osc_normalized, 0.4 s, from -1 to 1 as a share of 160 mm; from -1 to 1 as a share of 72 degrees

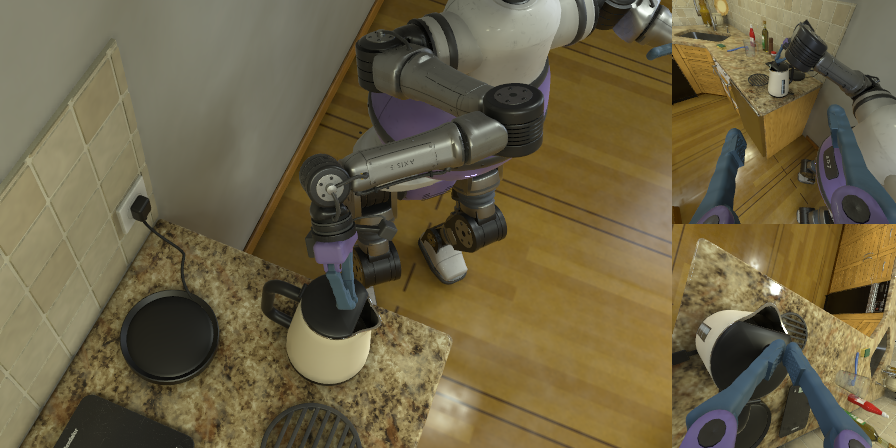R 459 -508 243, 63 -2 -78, 61 -61 51, 0. L 366 107 436, 7 -92 -40, -92 -21 32, 100. Camera 865 -805 1367, -42 26 -87, 39 92 9

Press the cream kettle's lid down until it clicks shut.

[-0.245, -0.195, 0.186, 0.028, 0.152, -0.030, 0.15, 0.000, 0.000, 0.000, 0.000, 0.000, 0.000, -1.00]
